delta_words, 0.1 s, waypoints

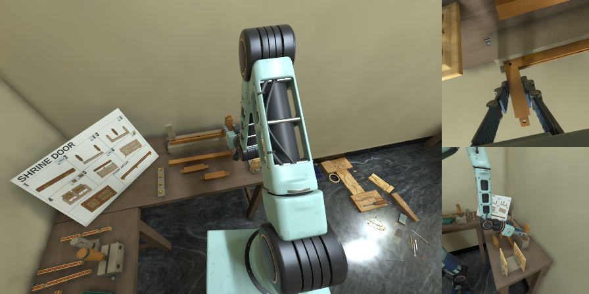R 45 657 608, -20 50 84, -97 -1 -22, 29. Base. Camera 793, 0 80 60, 100 0 0

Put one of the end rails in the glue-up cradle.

R right 0 tipaway 0 open 13 B501500500
